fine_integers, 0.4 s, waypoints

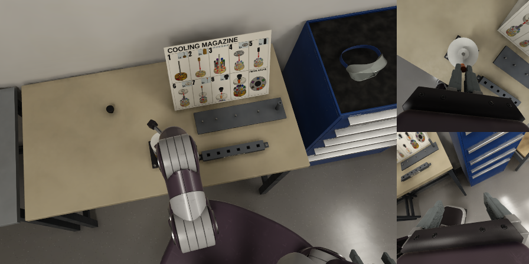R 180 -363 249, 61 30 -73, 33 -94 -10, 94. L 269 380 181, 14 25 -96, 86 -52 -1, 13. Base. Camera -31 126 1396, 31 13 -94, 40 -92 0
17968,-36306,24911,-27055,-4122,-10307,9400,26897,37999,18092,-25832,-14589,-3730,1254,0,0,0

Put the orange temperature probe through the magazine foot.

17961,-36327,24903,-27058,-4125,-10308,9400,26944,38004,17117,-25828,-14589,-3751,712,1,-3,-1
